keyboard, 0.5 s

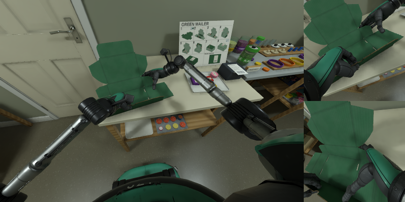R -23 414 439, -61 59 -53, -44 31 84, 96, tips 15 -36 107, 21 131 106, 4 130 108, -13 131 104, -31 123 85. L -103 424 282, 32 94 12, 21 5 -98, 0, tips 21 -45 121, 21 -58 125, 4 -57 124, -13 -55 121, -27 -55 109. Base. Head -11 45. Camera 477, 2 79 61, 100 -3 0

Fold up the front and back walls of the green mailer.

R> a4 r3 s30 e7 j2 index 0 -1 0 little 0 1 -1 L> a5 f2 w11 k3 q7 l1
